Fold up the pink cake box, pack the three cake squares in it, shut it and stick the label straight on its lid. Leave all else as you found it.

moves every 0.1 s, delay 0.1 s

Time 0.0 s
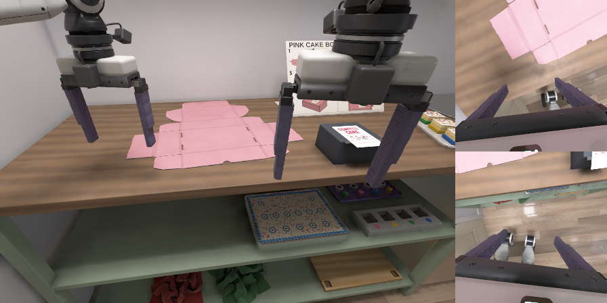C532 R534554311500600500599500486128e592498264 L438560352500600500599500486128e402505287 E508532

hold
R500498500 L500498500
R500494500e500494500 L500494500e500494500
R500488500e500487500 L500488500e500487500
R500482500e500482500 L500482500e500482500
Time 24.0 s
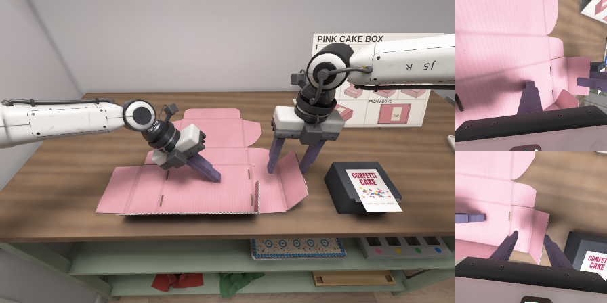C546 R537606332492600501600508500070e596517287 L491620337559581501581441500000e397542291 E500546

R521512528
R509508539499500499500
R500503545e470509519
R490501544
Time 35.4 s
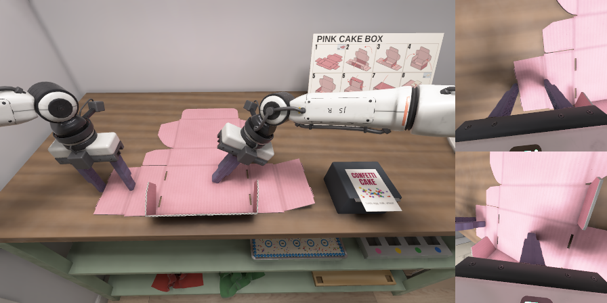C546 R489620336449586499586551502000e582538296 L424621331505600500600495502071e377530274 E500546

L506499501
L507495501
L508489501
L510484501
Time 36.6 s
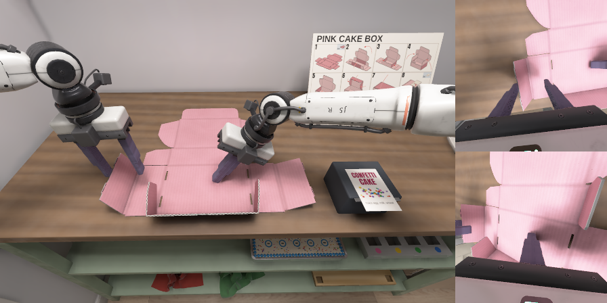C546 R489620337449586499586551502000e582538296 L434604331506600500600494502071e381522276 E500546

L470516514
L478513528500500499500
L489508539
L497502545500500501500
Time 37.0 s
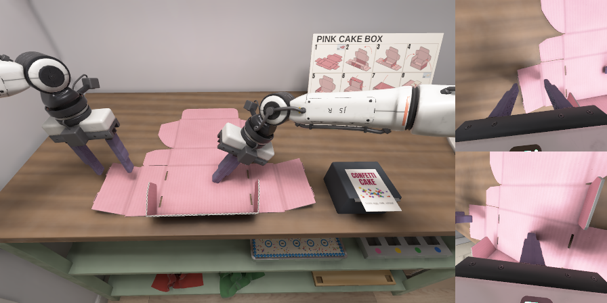C546 R489620336449586499586551502000e582538296 L423611339509600500600491502070e379526275 E500546

L507501544
L518503538501500502500
L530506524e531503523
L538510510e526499517
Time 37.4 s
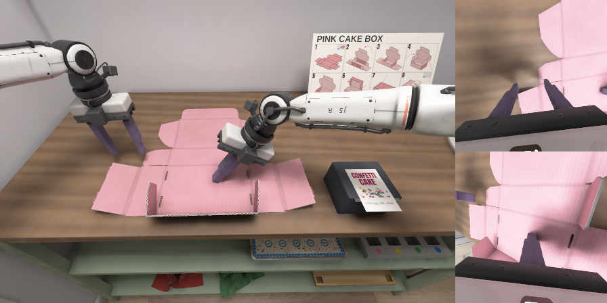C546 R489620336449586499586551502000e582538296 L429611356507600500600493501070e393529287 E500546

L532520503e518504511
L520526501
L509519500
L503507501500500500500
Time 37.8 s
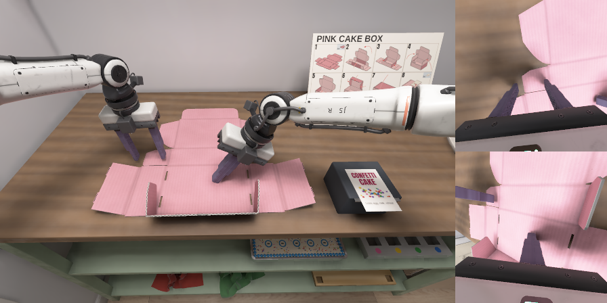C546 R489620336449586499586551502000e582538296 L440620357506600500600494502070e401531293 E500546

hold
hold
L502503501
L505505501
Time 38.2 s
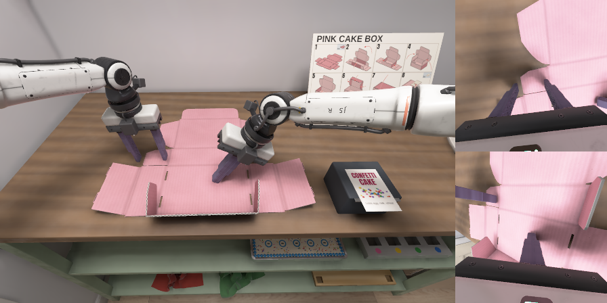C546 R489620336449586499586551502000e582538296 L441620357506600500600494502070e402532293 E500546

L507504501
L508502501
L508502501
L507501501
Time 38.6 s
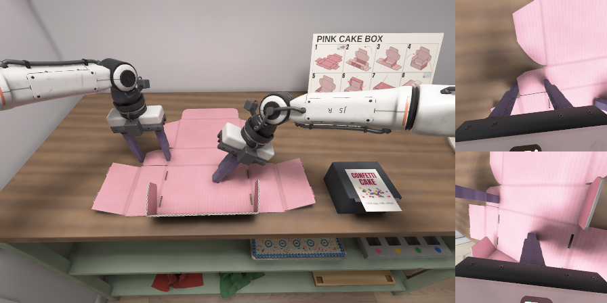C546 R489620337449586499586551502000e582538296 L443621357505600500600495502071e404533294 E500546

L506499501500500496500
L506495501500500493500
L507489500500500488500
L509483500500500484500
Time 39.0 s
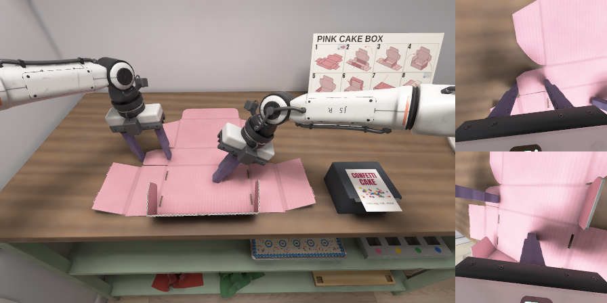C546 R490620336449586499586551502000e582538296 L444620357510599500599490502072e403533294 E500546

L512478500500500483500
L516474500500501483493
L522475500500501484500
L527480500500500487483
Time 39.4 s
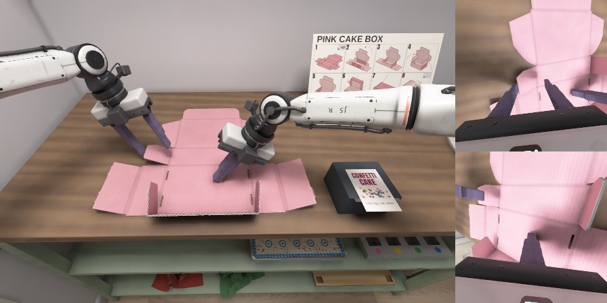C546 R490620337450586499586550502000e582538296 L446611357530596501596470502072e395533290 E500546

L533488500500500492500e504496502
L538499499499501496487
L537512500499501499500
L532523500499500502491
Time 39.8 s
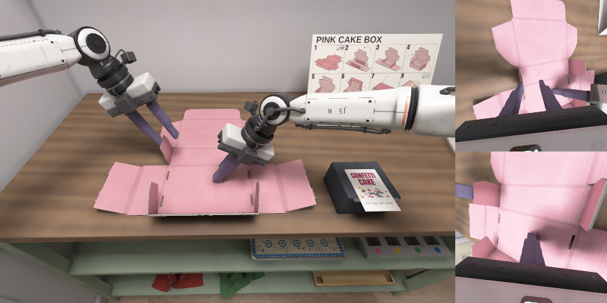C546 R489620337449586500586551502000e581538297 L459601358539592502592461502043e396531291 E500546

L523533500499500505500
L522525502500500505500
L516522502500500506500
L512521501500500506500
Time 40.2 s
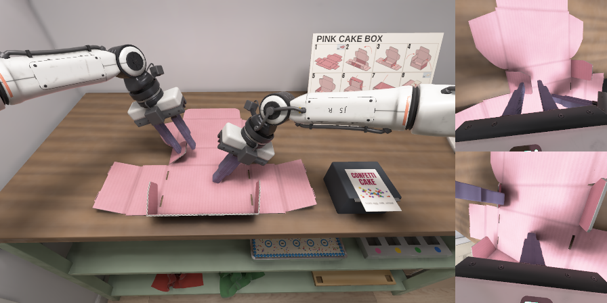C546 R489620336449586499586551502000e582538296 L469612357532595500595468502035e406534295 E500546

L507519501
L503515501e505504502
L501509501500500500500e503501501
hold
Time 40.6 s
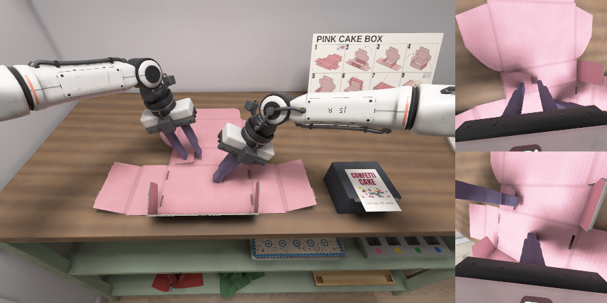C546 R490620337449586499586551502000e582538296 L472618357528596501596472502035e411536298 E500546

hold
L491487501500501497500
L481471501500501495500
L472470502500501499500
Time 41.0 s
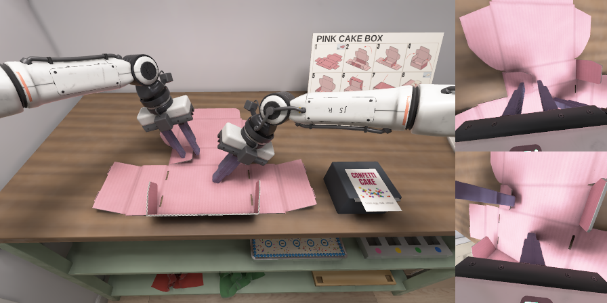C546 R489620336449586499586551502000e582538296 L469614357529596501596471501035e410535297 E500546

L469482502499501507500e494484495
L475496504499501513500
L482506506499500516500
L487512506500500516500
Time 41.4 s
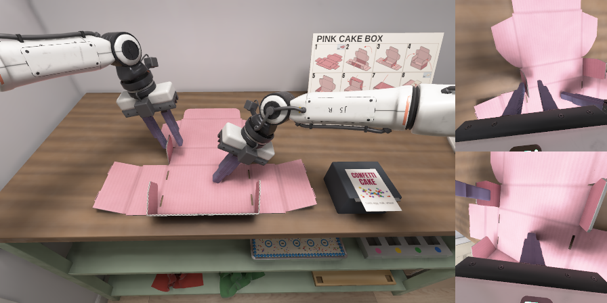C546 R490620336449586499586551502000e582538296 L458608358518598500598482500035e406529295 E500546

L490512506500500515500
L494508504500500510500
hold
hold
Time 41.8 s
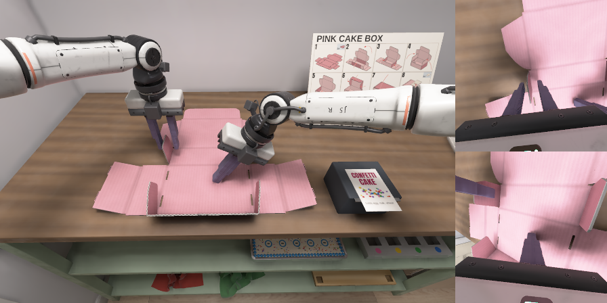C546 R489620336449586499586551502000e582538296 L454611360500600500600500500035e415528298 E500546

L499501501500500500465
hold
hold
hold
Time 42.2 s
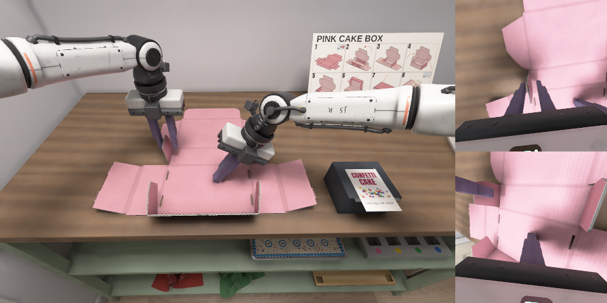C546 R490620336449586499586551502000e582538296 L454611360500600500600500500019e415528298 E500546

hold
hold
L501501500501500500500
L500499498507500500500
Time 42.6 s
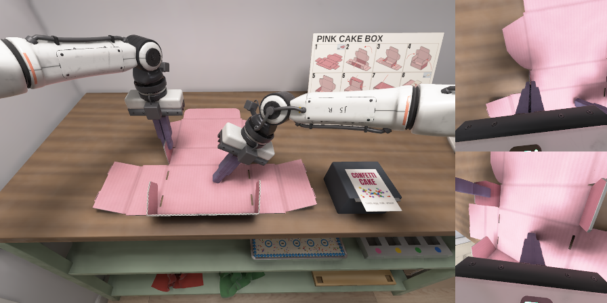C546 R490620336449586499586551502000e582538296 L454611360500600500600500500002e415528298 E500546

L500497496514500500500
L500496495517500499500e470479484
L500496494517500499500
L500497493516500500500
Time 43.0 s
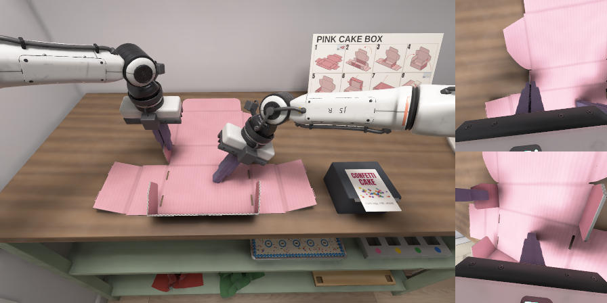C546 R490620337449586499586551502000e582538296 L454610358499597522600500501002e406522294 E500546

L500497492516500500500
L500498492516501500500e483498489
L500499491516501500500e481507490
L500499491515500500500
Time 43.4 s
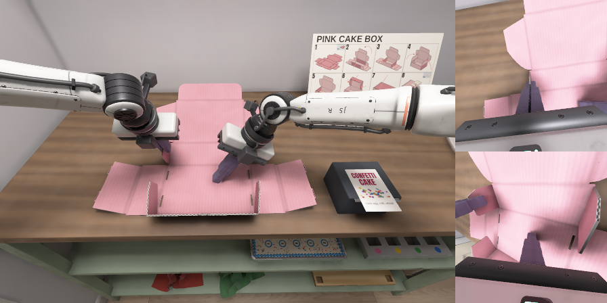C546 R489620336449586499586551502000e582538296 L454608355499589545600501501002e397517288 E500546

L500500491515500500500
L501501491515501500500
L501501491515501500500
L501502491515501500500
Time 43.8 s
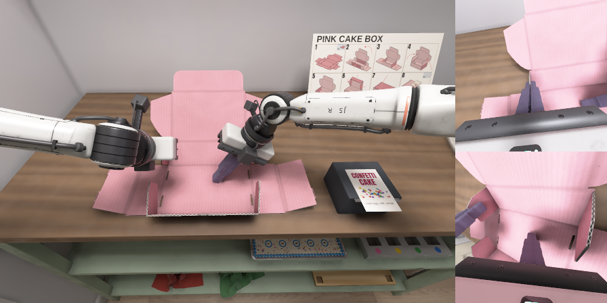C546 R489620336449586499586551502000e582538296 L454607351499572569600501501002e392522285 E500546

L501502492514501500500e493527499
L501502495508501500500e494522498
hold
hold
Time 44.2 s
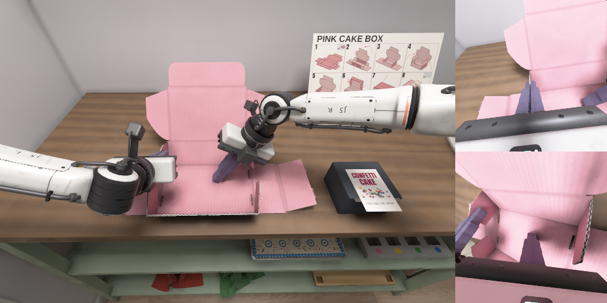C546 R490620336449586499586551502000e582538296 L454607348499558581600500501002e389532285 E500546

hold
R500487499
R500466499
R500451502500500499500e503471497
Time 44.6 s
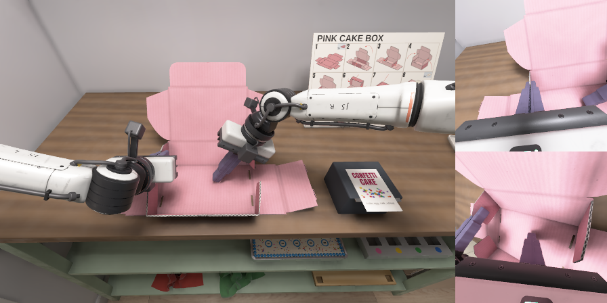C546 R490618336450587498587550502000e582537296 L455607348500559581600500500002e389532285 E500546

R505451502500500497540e500468497
R514462507500500491540 L499502500
R522474511500500486540
R526484514500501484540
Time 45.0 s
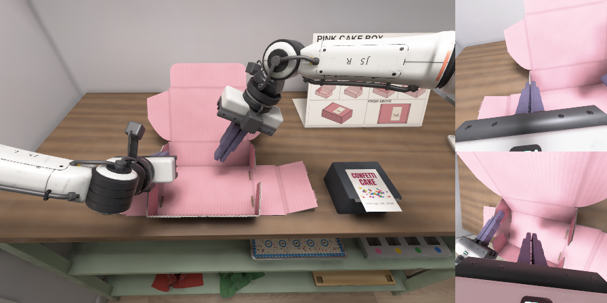C546 R494598338458591499591542502014e582524295 L455607348500559581600500500002e389532285 E500546

R528490514501501483520
R528493514501500482500
R527495514500500482500
R526503513500501484500
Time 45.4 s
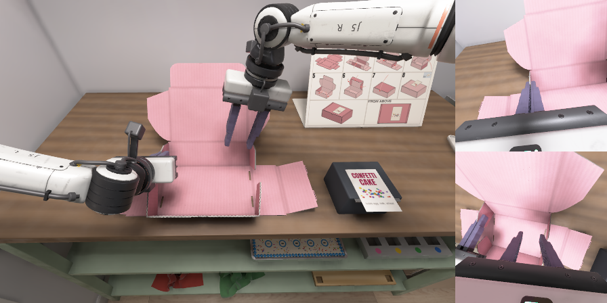C546 R506593344483598500598517502045e575516295 L455607348500559581600500500002e389532285 E500546

R523512511501501486500
R514522507501500491500
R505528503500500496500
R501531501e495512504
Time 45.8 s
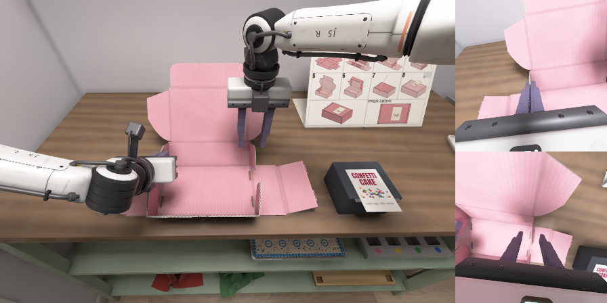C546 R514599348500600500600500501045e568517296 L455607348500559581600500500002e389532285 E500546

R500529500500500500460
R499517500501500500460
R500506500501500500460
R500500500500500500465
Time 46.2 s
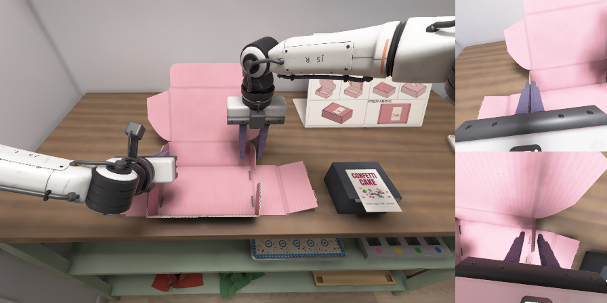C546 R514609348500600500600500501024e566522298 L455607348500559581600500500002e389532285 E500546

hold
hold
hold
hold
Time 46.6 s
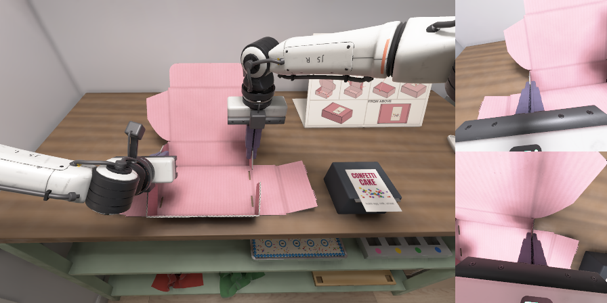C546 R514609348500600500600500500002e566522298 L455607348500559581600500500002e389532285 E500546

L500502501500500500518
hold
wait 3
L499500501501500500500
L500497497500501500500
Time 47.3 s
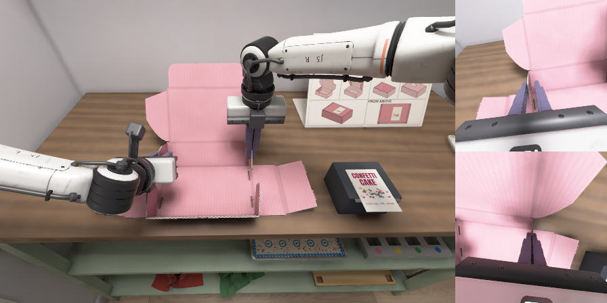C546 R514609348500600499600500501002e566522298 L455608348500559580600500500020e389532285 E500546

L500484480498504502500
R500501500502500500500 L501471464496509506500e484476483
R501501498509500500500 L501470463492516510500e478474474
R501502495515500500500 L501475471489522513493e475477468
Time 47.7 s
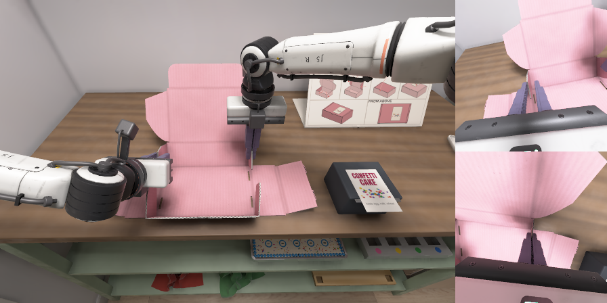C546 R514609347500600500600500501002e566522298 L455601339503561579600504493020e385527281 E500546

R501503494517500500500 L501480478488524514500
R500504493517500500500 L501483482488524515500
R500505493517500500500 L501484483488524515500
R501505493516500500500e504489495 L501484484488525514500
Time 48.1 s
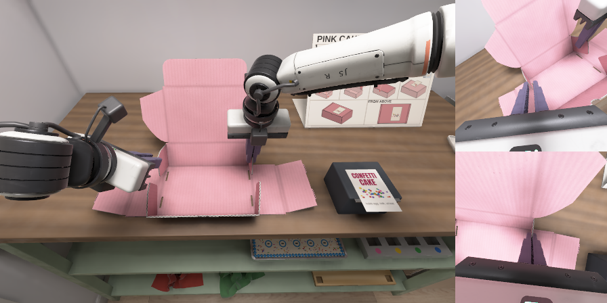C546 R514610345500597525600500500002e573513294 L455592329514575564589520458013e377517269 E500546

R501506492516499500500e505498498 L500487485488525514500
R501507493516500500500e505508502 L500491486488524514500
R500508494516500500500e503516505 L499496489488524514500
R500508495515500500500e499516506 L498501492488525514500
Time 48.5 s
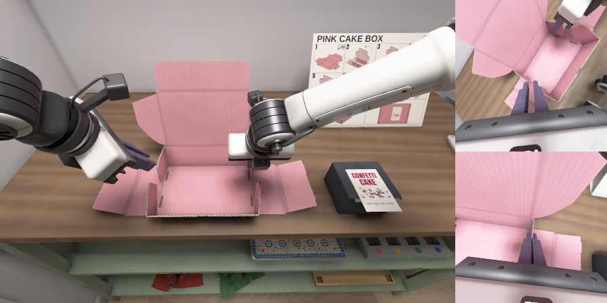C546 R514611342500587549600500501002e575511293 L455586322517588544562526426013e377508264 E500546

R499506497508500500500 L498506495489525514500
R500504499501500500500 L498512498489525515500
L497519501488524515500
L498521504489522513500
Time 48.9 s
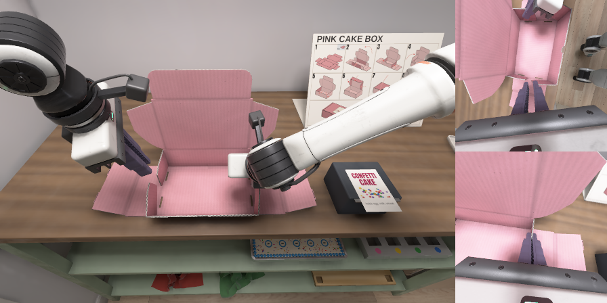C546 R514613341500578562600500501002e574515295 L455587320511596526529522407013e384505270 E500546

L499514504494514508500
L499505502
L499500500500501500500
hold
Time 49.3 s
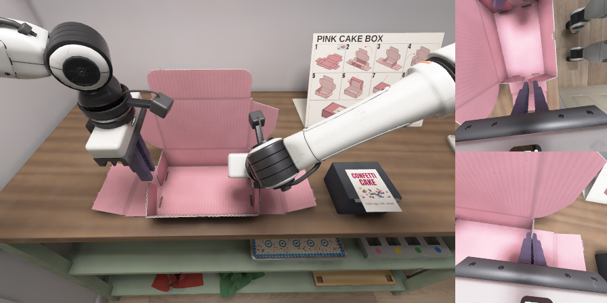C546 R514613341499578562600500501002e574515294 L454594321500599512501512401013e391506278 E500546

hold
L499511499
L499521498e502504504
L499520504
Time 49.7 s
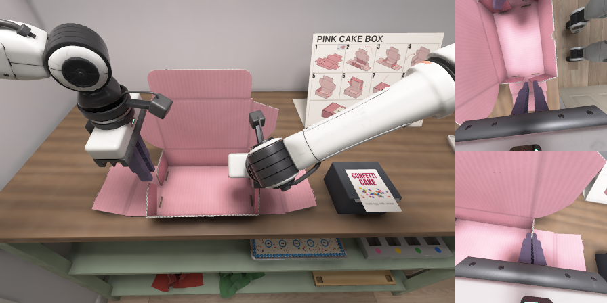C546 R514613341499578562600500501002e574515295 L454596320500599512500512401013e390507278 E500546

L500513512
L500510515
L499511514
L499512513
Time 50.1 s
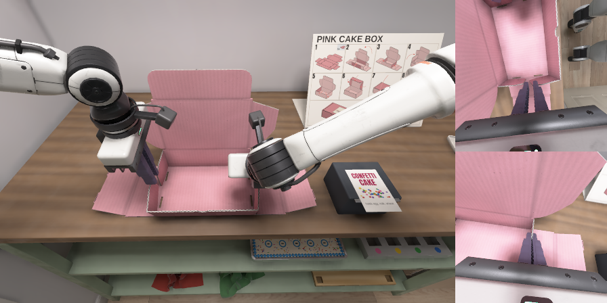C546 R514613341499578562600500501002e574515295 L454602325500599512501512401012e392509281 E500546

R500503500499500500518 L499513511
L499512506
R501500497 L499510502
R501482484 L500506500
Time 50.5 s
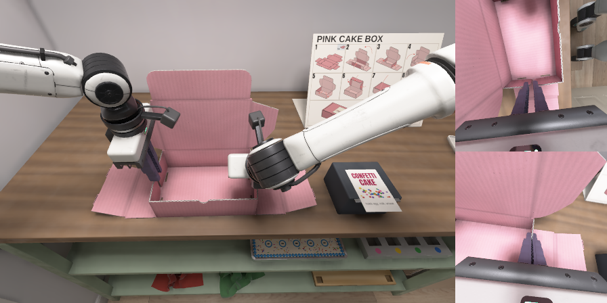C546 R514613341499578562600500501003e574515295 L453606329500599512501512401013e394512283 E500546

R504462472498501500500
R521466472492500502500
R539480479486498504500
R551497489481498506500
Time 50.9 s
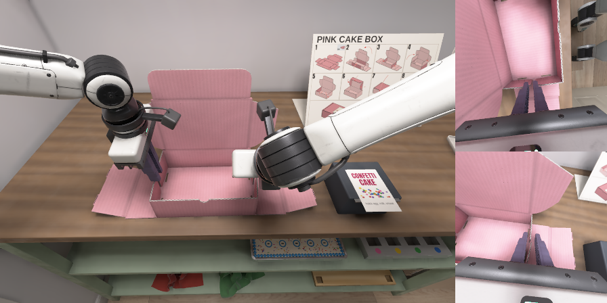C546 R518602331498581558600501501020e583506289 L454607330501599512500512401013e395512284 E500546

R556508497478498507480e571525462
R559512501477497507500e564541464
R559515500477497507500
R549522499481497506500
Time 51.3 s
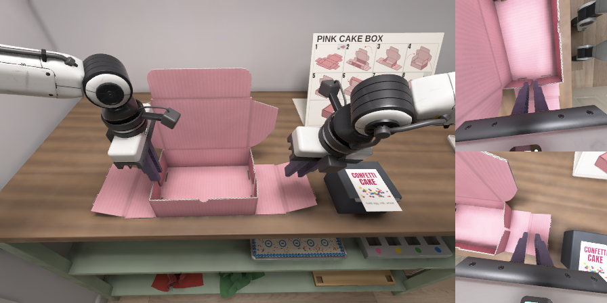C546 R541602328487594531599513503020e612514272 L453606330500599512500512401012e394512284 E500546

R534529499485497504500
R516535500491499501500
R501534501497500500500
R496522501
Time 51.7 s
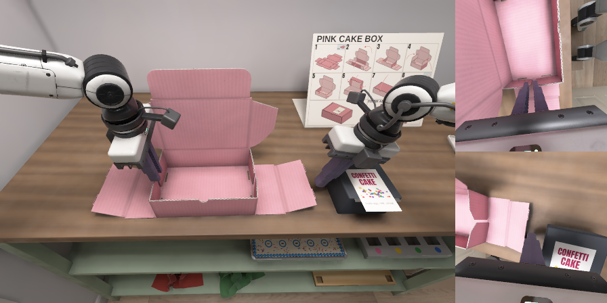C546 R556614327479597508598521502000e618524269 L453606330500599512500512401012e394512284 E500546

hold
hold
R500500500
R499499500501500501515
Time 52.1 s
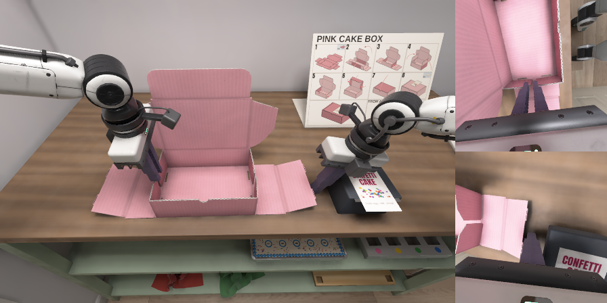C546 R556620327479597508598521502000e617527270 L453606330500599512500512401012e394512284 E500546

R492491501502498507500
R484481502504497514535
R480474502507497516500
R476470502509497515524e513500480
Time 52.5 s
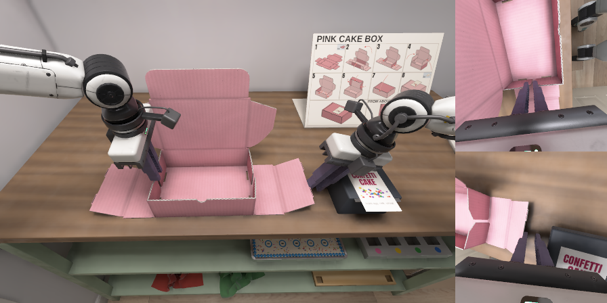C546 R552616327469594511595531505030e620528266 L453606330500599513500513401012e394512284 E500546

R473470502511497512500e509499485
R471475502513498508514e506500490
R466481503513499505500e499495500
R463485503511499504500
